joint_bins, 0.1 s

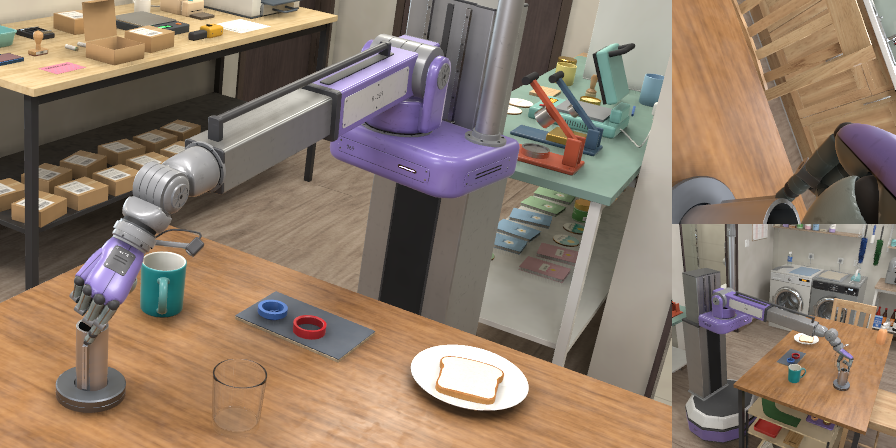R joints -8 85 303 -3 -45 -30, 943 117 120, 16 -33 -93, 85 52 -4, 22, tips 15 13 122, 16 69 123, 7 33 70, -8 29 64, -17 31 57. Torso joints 631. Base. Camera 1748 1119 868, -74 -54 -39, -63 77 12

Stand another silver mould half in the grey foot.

128 128 128 128 128 128 65 128 127 128 128 128 128 128 128 128 128 128 128 128 128 128 128 128 128 128
